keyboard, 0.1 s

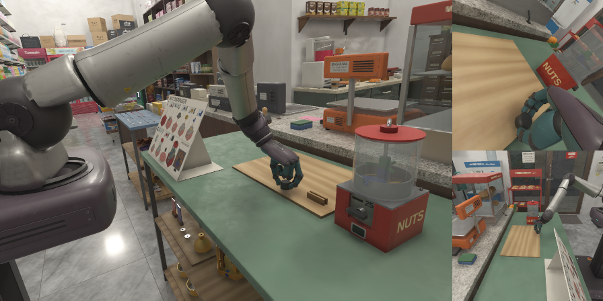R 154 350 724, 0 100 0, 87 0 -49, 25, tips 16 27 124, 24 67 125, 6 66 125, -10 41 62, -21 39 56. Base. Camera 391, -2 31 95, 100 7 0

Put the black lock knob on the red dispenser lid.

> r9 x15 ring 0 0 -1
